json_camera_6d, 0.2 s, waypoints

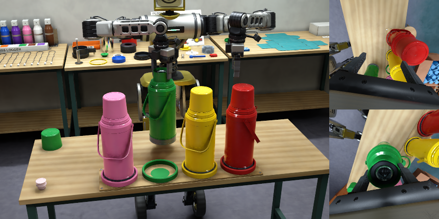R -12 -153 1800, 2 91 41, 75 26 -61, 74. L 293 -163 1722, 1 91 41, -7 41 -91, 97. Base. Camera 973, -1 -91 -41
{"right": {"position": [-0.012, -0.153, 1.800], "rotation": [0.666, -0.318, 0.675, 0.746, 0.261, -0.613], "gripper": 0.074}, "left": {"position": [0.293, -0.163, 1.722], "rotation": [0.997, 0.017, -0.074, -0.075, 0.405, -0.911], "gripper": 0.097}, "base": [0.000, 0.000, 0.000]}

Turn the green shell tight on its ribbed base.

{"right": {"position": [-0.065, -0.166, 1.799], "rotation": [0.640, -0.327, 0.696, 0.768, 0.250, -0.589], "gripper": 0.064}, "left": {"position": [0.293, -0.164, 1.722], "rotation": [0.997, 0.016, -0.075, -0.075, 0.405, -0.911], "gripper": 0.097}, "base": [0.000, 0.000, 0.000]}
